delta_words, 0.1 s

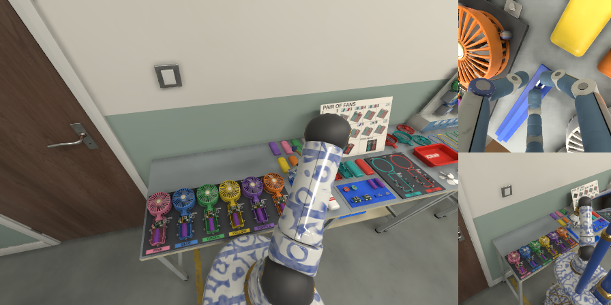R 311 698 494, -37 93 -5, 92 37 12, 17, tips 0 -17 147, 14 8 147, -14 8 147. Base. Camera 731, 0 73 69, 100 0 0

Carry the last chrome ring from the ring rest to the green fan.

R down 2 near 1 open 1t500500500i500500500m500499500 B500500500
